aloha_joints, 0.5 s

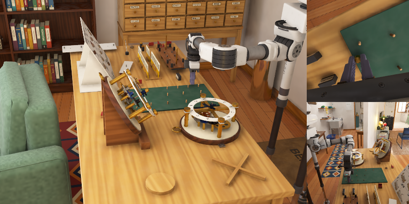R joints -28 94 97 120 90 82 94, 598 -222 34, 0 0 -100, 11 99 0, 14. Torso joints 604. Base. Camera 1061 1469 848, -14 -87 -48, -99 14 2
[-0.486, 1.642, 1.688, 2.094, 1.568, 1.429, 1.644, 0.12, 0.604, 0.000, 0.000, 0.000]

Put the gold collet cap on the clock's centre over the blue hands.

[-0.724, 1.704, 1.546, 2.195, 1.449, 1.509, 1.778, 0.00, 0.604, 0.000, 0.000, 0.000]
